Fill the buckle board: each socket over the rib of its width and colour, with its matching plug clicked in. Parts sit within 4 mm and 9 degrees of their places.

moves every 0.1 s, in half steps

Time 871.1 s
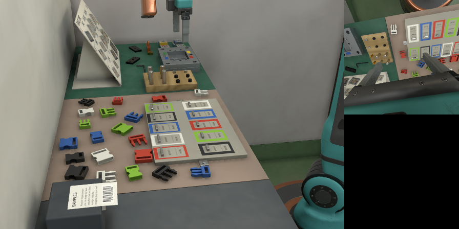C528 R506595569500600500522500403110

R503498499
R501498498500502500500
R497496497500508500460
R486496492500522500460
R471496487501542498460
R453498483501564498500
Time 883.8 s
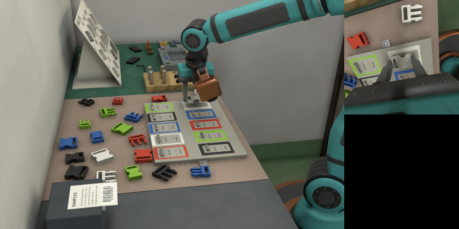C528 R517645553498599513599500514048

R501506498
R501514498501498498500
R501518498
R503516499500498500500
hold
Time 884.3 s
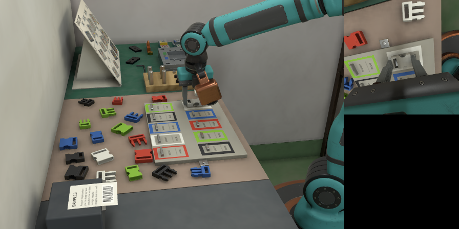C528 R517648553498599513599500516048

hold
hold
R502498501500500500511
hold
hold
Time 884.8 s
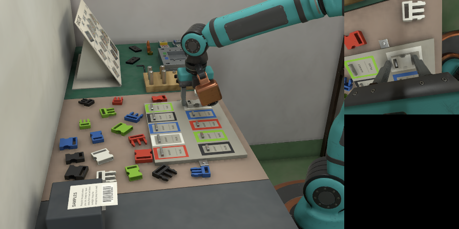C528 R517649553498599513599500516059

hold
R501494498
R501484498
R503470499
R503460503500508500500
R503458508497518501490
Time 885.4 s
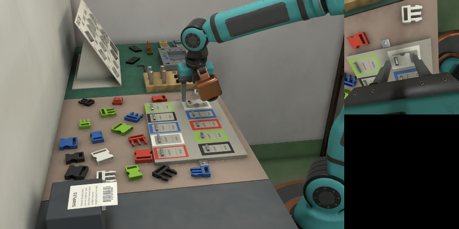C528 R517644553498599513599500514059

R504470519491542500500
R506484531486562502500
R508496545482582505500
R510498552481592509500
R512498556482596512500
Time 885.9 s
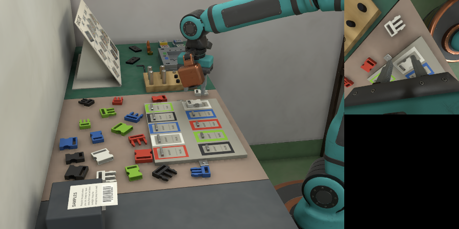C528 R518641561499600502592502460049

R512498558484598512500
R509498559486598516500
R509498559487598518500
R511498555491596520500
R511498553496594520500
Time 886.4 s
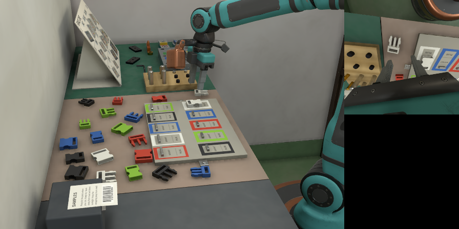C528 R520641574485599496539502408049

R509498543498582519500
R507500534502566516500
R505508518501542512500
R503516508502522505500
R502516501
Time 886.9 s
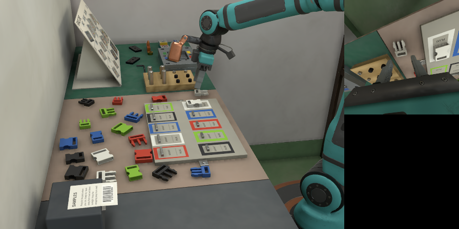C528 R521643580476597504500504400049

hold
R503502499
hold
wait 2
R503502499
R503508497
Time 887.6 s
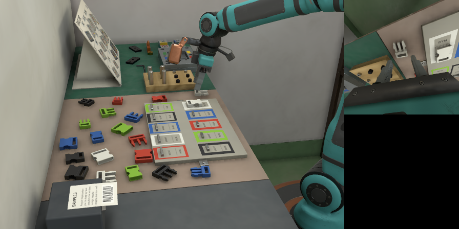C528 R521645581476597504500504400049

R503522497
R503532497
R503532499
R503524499
R503512499
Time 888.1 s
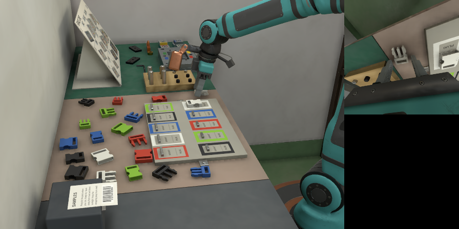C528 R521651580476597504500504400049

R503504499500500500469
hold
hold
hold
R501494498
R501486498
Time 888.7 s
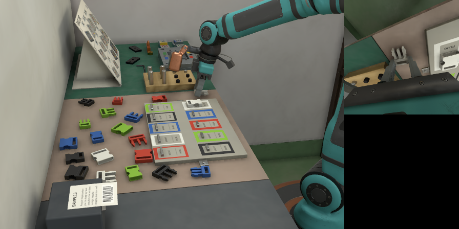C528 R521651580476597504500504400033

R501472498502502501500
R503448497502506501500
R504432495500514500500
R506438492499534502500
R510460487499554502500
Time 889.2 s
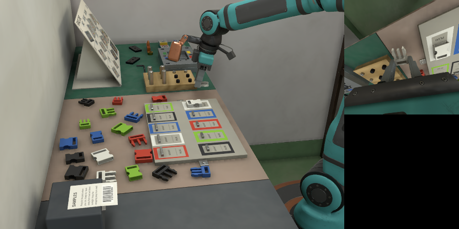C528 R521641580476597506491504400033

R513482480499572502500
R518492475500584500500
R517496471500590500500
R519496471500592500500
R519496471499592502500
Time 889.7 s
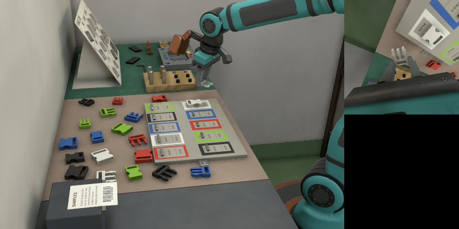C528 R525639575484597519434504425033

R519498471499592502500
R520498470499592502500
R520498470499592502500
R519498471499592502500
R519500471500594500500
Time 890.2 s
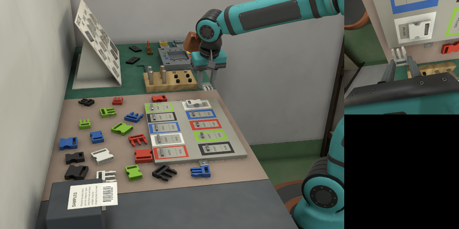C528 R529639568498597525401502486033

R519500471500594500500
R519498471500594500500
R519498471499592502500
R519498471499592502500
R520498470500592500500
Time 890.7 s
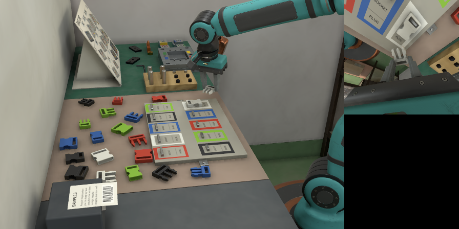C528 R533639562514597520416500554033

R520498470500592500500
R519498471500592500500
R518500475500588500500
R513506480500576500500
R509514484500558500500
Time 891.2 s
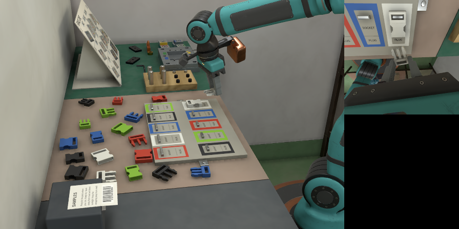C528 R537640556523597508470500595033

R507522490500536500500
R504526495500518500500
R503520499
hold
hold
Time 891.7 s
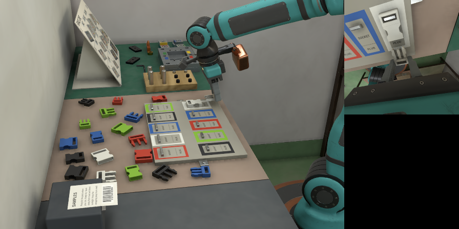C528 R537644555524597504486500599033

hold
R501504498499500502500
R500508500497502501500
R498514499
R496516500
R492516499497500501500
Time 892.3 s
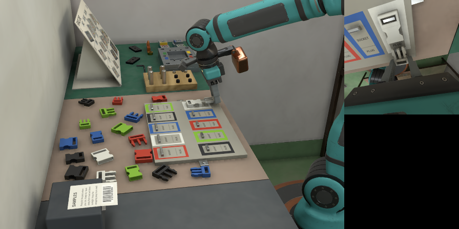C528 R537647555524597502487501599033

R490512498
R487506499
R484502497500500500500
R477500497
R472500494
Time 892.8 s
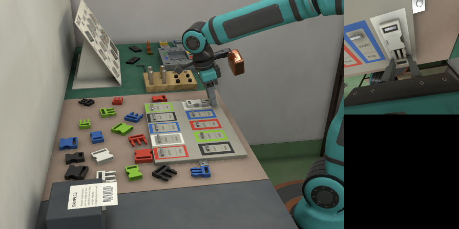C528 R533648555524597501486502599033

R469500495
R469500495
R471500496
R474500495
R482500496
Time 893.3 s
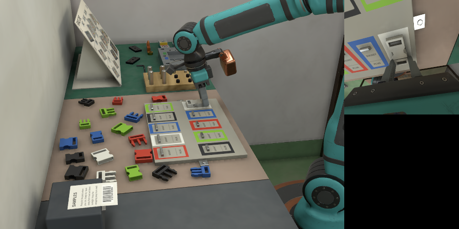C528 R527648554525597501486502599033

hold
hold
R498500499
R506500501
R509500500
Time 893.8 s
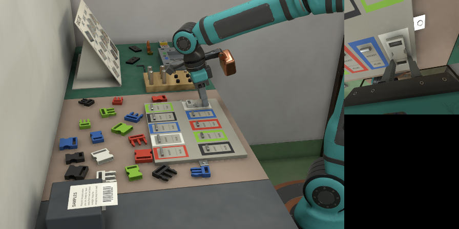C528 R527648554524597501487502599033

hold
hold
hold
R504500500
hold
hold
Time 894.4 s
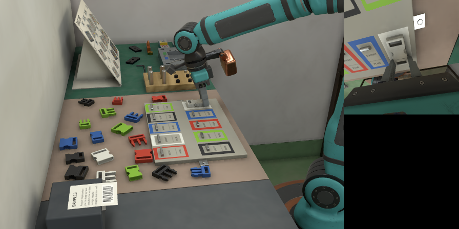C528 R527648554524597501487502599033

R503498499
hold
hold
hold
R503498499
hold
hold
hold
R503498499500500500510
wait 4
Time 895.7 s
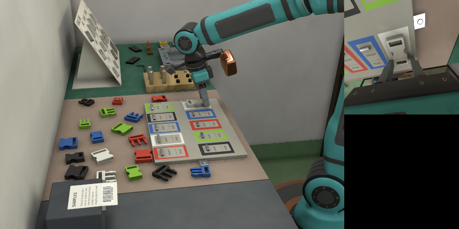C528 R527648554524597501487502599043

R503490499
R503478499
R499464497500496500500
R492458492499490502505
R471466481500476504500
